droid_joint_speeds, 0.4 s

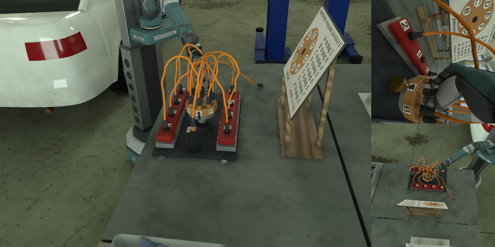R joints 20 64 49 14 -54, 831 -306 990, 23 -60 -76, 94 34 1, 15, tips 15 26 124, 15 68 125, 7 43 74. Torso joints 664. Base. Camera 1786 -1186 1660, -65 52 -55, 66 75 -7

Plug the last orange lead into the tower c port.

[-0.04, -0.31, 0.47, -0.16, 0.00, 0.83, 0.000, 0.000, 0.000, 0.000, 0.003, 0.000, 0.000, 0.000, 0.000, 0.000, 0.000, 0.000, 0.000]
